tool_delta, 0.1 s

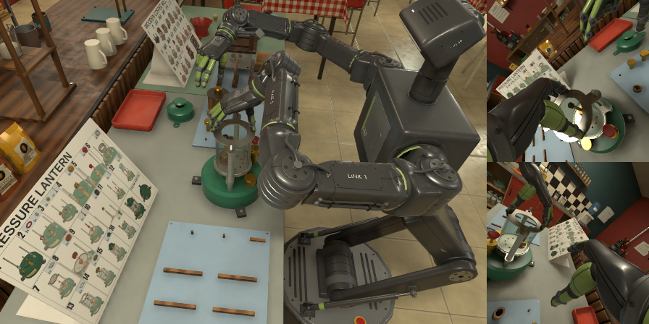R -72 557 904, -19 92 -34, -43 -39 -81, 96, tips 15 -12 123, 24 106 124, 6 106 125, -10 40 66, -22 39 60. L 5 574 715, -2 100 0, 99 2 -11, 88, tips 15 4 125, 21 -97 126, 4 -102 125, -12 -103 122, -28 -96 106. Base. Camera 808, 4 71 71, 100 -5 0

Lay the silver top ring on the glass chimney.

R500500500500500500500t500500500i500500500m500500500r500500500l501500500 L500500500500500500502t500502499i500497499m500499499r500498499l500496499 B500500500
